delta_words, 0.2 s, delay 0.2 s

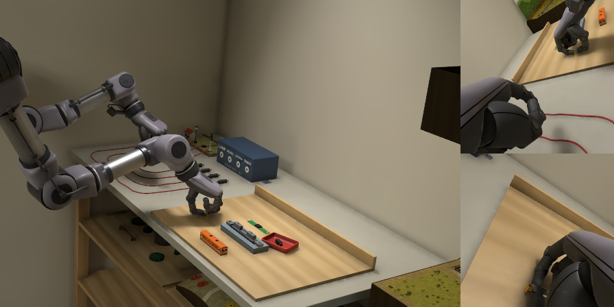R -3 760 1727, 0 100 0, 97 0 25, 0, tips 15 35 108, 22 55 109, 5 44 69, -11 40 61, -27 38 55. L -171 688 1962, 10 99 -6, -94 12 32, 0, tips 33 -78 95, 26 -110 121, 5 -40 64, -11 -37 59, -27 -36 54. Base. Camera 769, 3 32 95, 100 -9 0

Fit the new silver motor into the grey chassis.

R up 14t501505498i500494497m500500496r500501497l500500498 Lt500500500i500501500m500500501r500500501l500500500 B500500500
